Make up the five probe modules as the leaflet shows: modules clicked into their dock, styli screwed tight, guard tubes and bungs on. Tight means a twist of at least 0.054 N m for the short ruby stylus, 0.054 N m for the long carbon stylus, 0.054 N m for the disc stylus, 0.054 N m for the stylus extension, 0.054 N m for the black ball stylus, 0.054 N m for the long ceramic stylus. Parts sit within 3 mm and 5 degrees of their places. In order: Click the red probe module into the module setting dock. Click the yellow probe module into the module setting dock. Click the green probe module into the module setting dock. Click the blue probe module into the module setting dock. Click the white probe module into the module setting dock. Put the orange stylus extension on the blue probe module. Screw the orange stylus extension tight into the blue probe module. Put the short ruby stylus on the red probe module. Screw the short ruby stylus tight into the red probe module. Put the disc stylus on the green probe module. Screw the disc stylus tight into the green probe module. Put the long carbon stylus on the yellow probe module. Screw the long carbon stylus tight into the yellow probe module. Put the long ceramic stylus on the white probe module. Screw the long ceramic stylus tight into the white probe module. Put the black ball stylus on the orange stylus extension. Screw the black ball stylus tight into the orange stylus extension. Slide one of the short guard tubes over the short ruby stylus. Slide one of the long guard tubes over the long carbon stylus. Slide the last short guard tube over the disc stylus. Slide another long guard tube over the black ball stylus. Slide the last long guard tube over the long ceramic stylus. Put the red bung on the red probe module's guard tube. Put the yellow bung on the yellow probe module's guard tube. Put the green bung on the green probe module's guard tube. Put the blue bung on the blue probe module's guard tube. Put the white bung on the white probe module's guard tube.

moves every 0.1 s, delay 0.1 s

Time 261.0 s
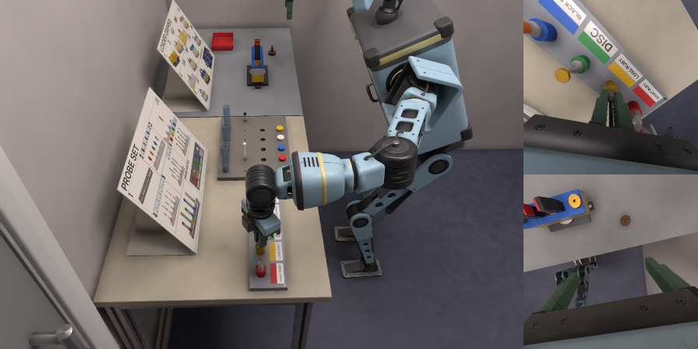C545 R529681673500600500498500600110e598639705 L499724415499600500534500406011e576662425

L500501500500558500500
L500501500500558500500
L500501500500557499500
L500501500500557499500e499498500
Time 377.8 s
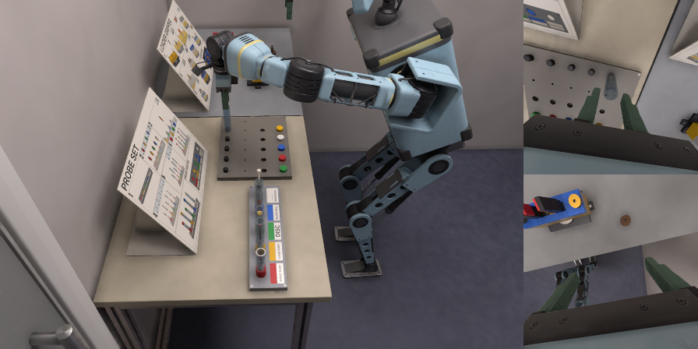C545 R529681673500600500498500600110e598639705 L471705545500600500497500600036e529650494

L500513500
L500526500e499510497
L500535500e498514498
L500535500e498515498
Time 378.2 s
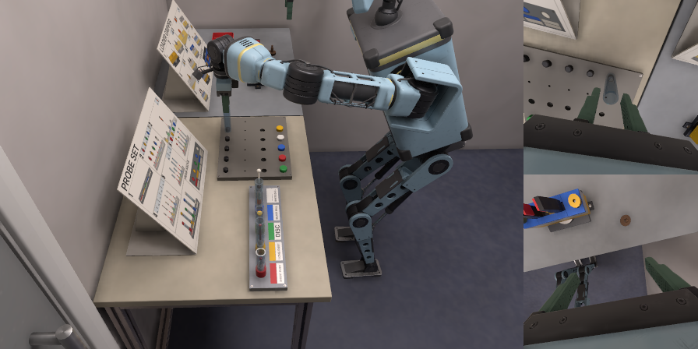C545 R529681673500600500498500600110e598639705 L471712545500600500497500600036e528654493

L500532500
L500526500
L500514500
hold
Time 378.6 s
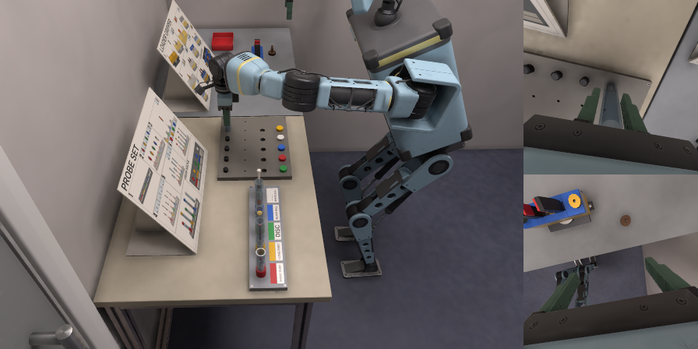C545 R529681673500600500498500600110e598639705 L471725545500600500497500600036e528660493

hold
L500500500500501500465
hold
hold
